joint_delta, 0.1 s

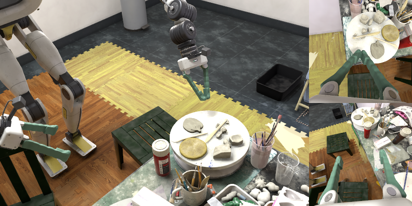R joints 97 46 -87 79 -35 17 -136, 677 -211 240, 24 69 -68, 96 -25 9, 124. L joints 80 32 -56 59 -37 -25 -115, 794 314 146, 55 -17 -81, -30 -95 0, 0. Torso joints 353. Camera 1355 -407 861, -59 50 -63, 70 71 -9

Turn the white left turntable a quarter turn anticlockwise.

R493508538517475484491500 L522516474525493501534500 T484
